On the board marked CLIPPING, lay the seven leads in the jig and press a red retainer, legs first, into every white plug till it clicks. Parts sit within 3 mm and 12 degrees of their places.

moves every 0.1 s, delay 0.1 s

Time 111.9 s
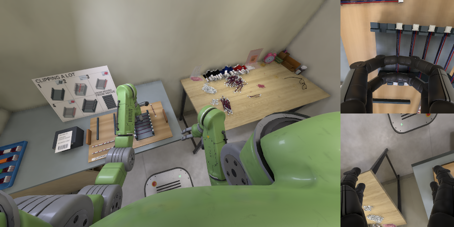C557 R537652308500600510400500502126t518421644i518578644m482578644r482422644e550622234 L446668346500600500536500407000t518506629i518494630m482495630r482504630e449629273

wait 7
Lm500503497r500499500
Li500503498m500502499
Lt500501500i500499500m500499500r500501500
hold
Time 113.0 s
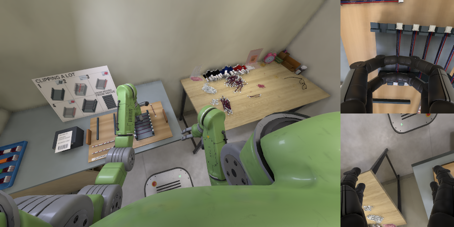C557 R537652308500600510400500502126t518421644i518578644m482578644r482422644e550622234 L446668346500600500536500407000t518506629i518494630m482495630r482504630e449629273

L500499499t500502500i500498500m500498500r500502500
L502492500t500503500i500497500m500497500r500503500
L507485502501499499500t500504500i500496500m500494500r500506500
L521484506t500505500i500494500m500490500r500510500
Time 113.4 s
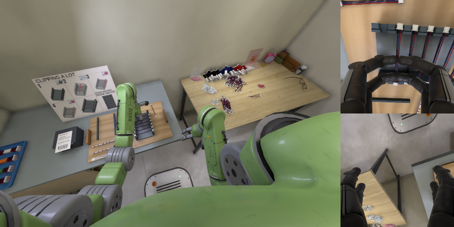C557 R537652308500600510400500502126t518421644i518578644m482578644r482422644e550622234 L447666347500600500536500407001t518509629i518492630m482493630r482506630e449628273

L535488510501498498500t500504501i500495500m500490500r500508501
L546494514501498498500i500496500r500504501
L550501516501498498500i500497500m500496501
L545511514501498498500
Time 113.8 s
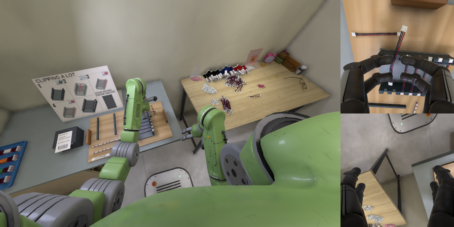C557 R537652309500600510400500502126t518421644i518578644m482578644r482422644e550622234 L463663352502600501538500408011t518513630i518486630m482483630r482514630e453626278

L536519511501498497500m500500501
L525520507m500501500
L515517503502499498500i500501500m500502501
L506509501m500503500
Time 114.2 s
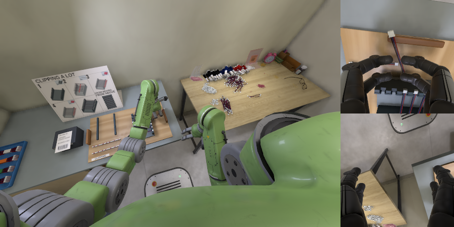C557 R537652308500600510400500502126t518421644i518578644m482578644r482422644e550622233 L477670357505600501540499408013t518513630i518485630m482483631r482514631e459626282

Li500502500
hold
hold
hold
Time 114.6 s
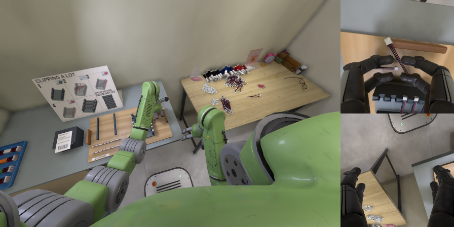C557 R537652308500600510400500502126t518421644i518578644m482578644r482422644e550622234 L478672357505600503541500409011t518513630i518486630m482486631r482514631e460627282

hold
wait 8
L499505499e500508502
L499510500500501500500e500508501
L499512500
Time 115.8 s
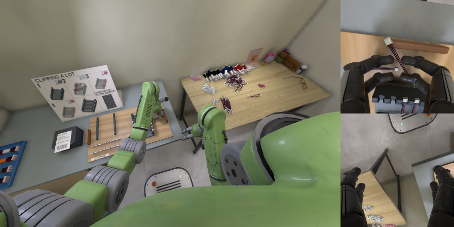C557 R537651308500600510400500502126t518421644i518578644m482578644r482422644e550621234 L478672357505600503541500409011t518513630i518487630m482486631r482514631e460627282

L499509500
L499507499
L500502499
hold
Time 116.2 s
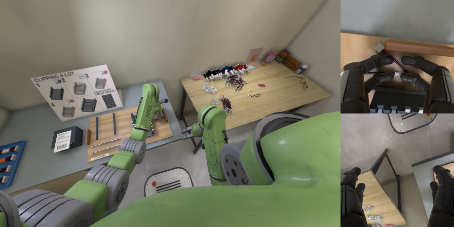C557 R537650308500600510400500502126t518421644i518578644m482578644r482422644e550621234 L477676358506600503540500408011t518513630i518487630m482486631r482514631e460628282

hold
hold
hold
Lt500497500i500503500m500504500r500497500
Lt500496500i500505500m500505500r500495500
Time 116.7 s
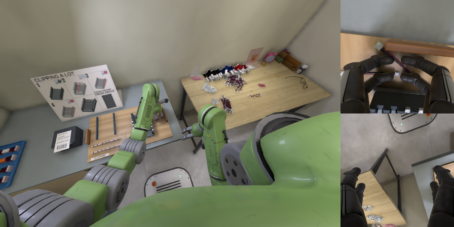C557 R537650308500600510400500502126t518421644i518578644m482578644r482422644e550621234 L478676357506600503540500408011t518513630i518487630m482486631r482514631e460628282

Lt500496500m500505500r500495500
L499499500t500496500i500505500m500505500r500495500
L498498503t500496500i500505500m500505500r500495500
L497497507i500505500m500500499r500500499
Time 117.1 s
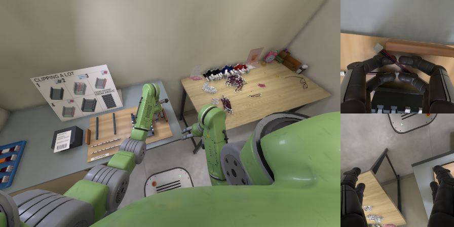C557 R537650308500600510400500502126t518421644i518578644m482578644r482422644e550621234 L477676358506600503540500408001t518509630i518491631m482490631r482510631e460628282

L497498509500499500500t500501499i500501499m500502498r500498498
L497500509t500499498i500503497m500506496r500495496
L498501505t500497497i500506495m500509495r500491495
Lt500495497i500507495m500511494r500490494
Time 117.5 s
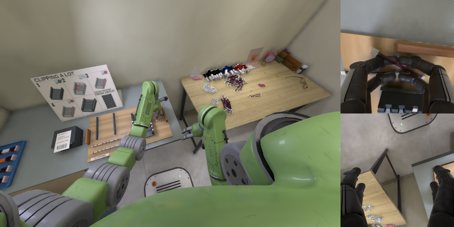C557 R537650308500600510400500502126t518421644i518578644m482578644r482422644e550621234 L476675361505600502541500409000t518508630i518494630m482491631r482510631e460626285

hold
Li500506497
hold
hold
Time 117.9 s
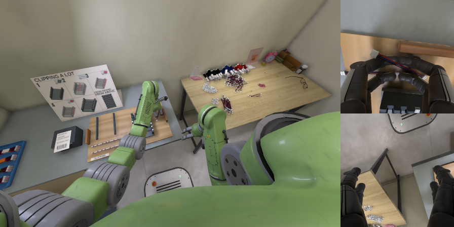C557 R537650308500600510400500502126t518421644i518578644m482578644r482422644e550621234 L476675362505600503541500409000t518507629i518495629m482491631r482510631e459626285

Lm500510494
Lt500499499i500503498m500507496r500492496
Lt500503501i500497500m500501498r500498498
Lt500506501i500492501m500496499r500503499
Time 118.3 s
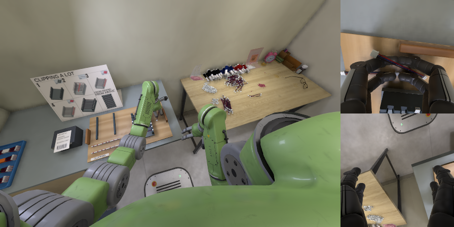C557 R537650308500600510400500502126t518421644i518578644m482578644r482422644e550621234 L476675362505600503541500409000t518507629i518495629m482491631r482510631e459626285

L499494500t500506501i500492501r500504499
L500489500m500496500
L500487499
L500489498
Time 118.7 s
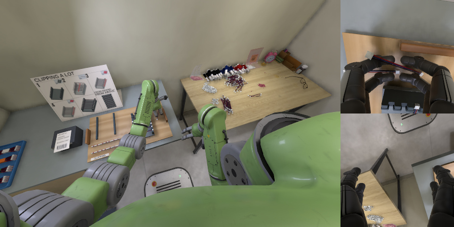C557 R537650308500600510400500502126t518421644i518578644m482578644r482422644e550621234 L476673362505600503541500409010t518513630i518487630m482487630r482513630e460625286

L499492499
hold
L500499499
hold
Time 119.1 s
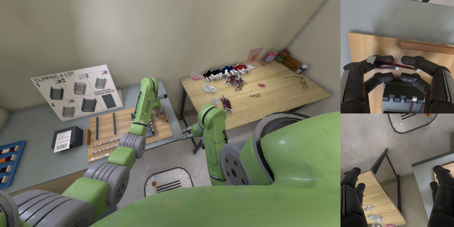C557 R537650308500600510400500502126t518421644i518578644m482578644r482422644e550621234 L476670362505600503541500409011t518514630i518486630m482486630r482514630e460624286

hold
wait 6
L499498499
L499496499
L500495499
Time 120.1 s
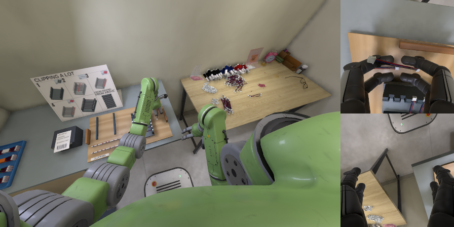C557 R537650308500600510400500502126t518421644i518578644m482578644r482422644e550621234 L476670362505600503541500409011t518514630i518486630m482486631r482514630e460624286

L500494499
L500492499500503500500
L500491499500507500500
L499490500501512501500
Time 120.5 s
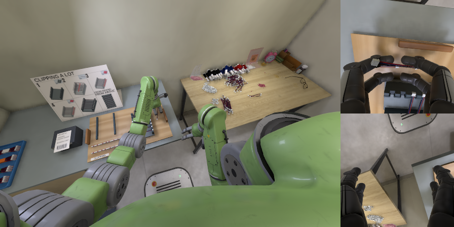C557 R537650308500600510400500502126t518421644i518578644m482578644r482422644e550621234 L476667362505600503538500407011t518514630i518486630m482486631r482514630e460624287

L498489500501516501500
L498488502500519501500
L496488503500519501500
L494489506501519501500
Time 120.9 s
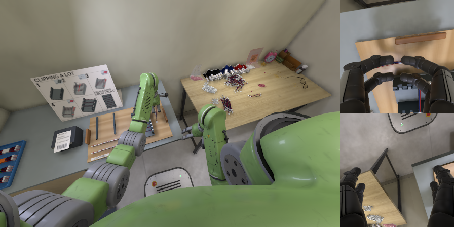C557 R537650308500600510400500502126t518421644i518578644m482578644r482422644e550621234 L476663363505600502514501401011t518514630i518486630m482486631r482514630e460621288

L492491508501519501500
L490494510500520501500
L489496511500519501500
L489498512501519501500
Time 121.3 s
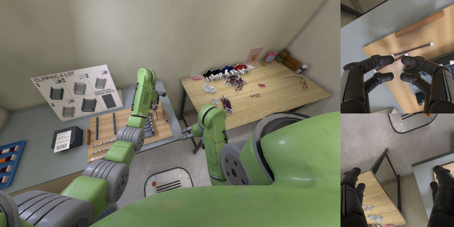C557 R537650308500600510400500502126t518421644i518578644m482578644r482422644e550621234 L472659367504600501484502401011t518514630i518486630m482486630r482514630e459617292

L489501512501519501500
L490504511501519501500
L491506509501519501500
L493509506501519501500
